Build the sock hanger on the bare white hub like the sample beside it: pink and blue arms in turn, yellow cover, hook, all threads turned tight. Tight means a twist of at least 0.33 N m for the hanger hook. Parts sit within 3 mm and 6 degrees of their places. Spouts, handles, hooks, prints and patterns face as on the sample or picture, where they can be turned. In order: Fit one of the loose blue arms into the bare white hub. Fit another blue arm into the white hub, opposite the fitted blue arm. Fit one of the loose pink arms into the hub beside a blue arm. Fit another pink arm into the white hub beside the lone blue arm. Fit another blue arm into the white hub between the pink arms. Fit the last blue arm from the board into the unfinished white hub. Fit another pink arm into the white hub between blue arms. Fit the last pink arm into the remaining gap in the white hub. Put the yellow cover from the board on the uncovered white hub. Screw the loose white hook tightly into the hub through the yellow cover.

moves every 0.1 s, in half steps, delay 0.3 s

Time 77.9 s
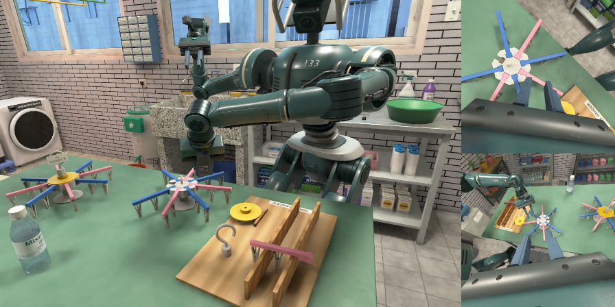C522 R468524508494562422400500507030e469555588 L481590434490587548598501519026e559532391

L563492411508464502500e608494463
L564494410508464502500
L564494410509464505500
L564496410508462506500
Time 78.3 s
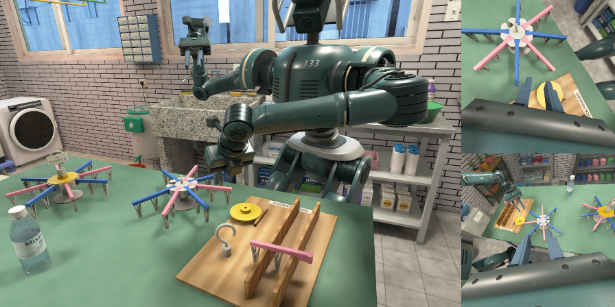C522 R468524508494562422400500507030e469555589 L495588415475583549589501545026e583532381

L563500411506462506500
L563502411506464506500
L565504408506464506500e589506507
L564506405506464506500e584502513
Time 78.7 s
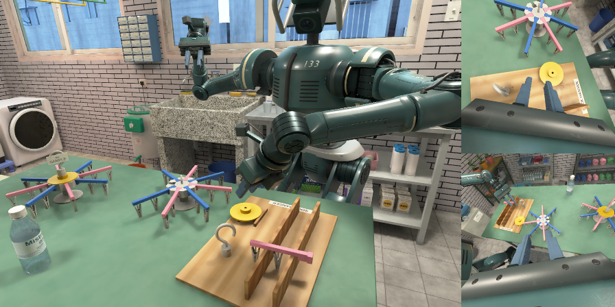C522 R468524508494562422400500507030e469555589 L507587399460580545576501565026e600533378

L562510409505464507500e576502515
L560518412505466507500
L551524425503470506500
L535530451503480504500
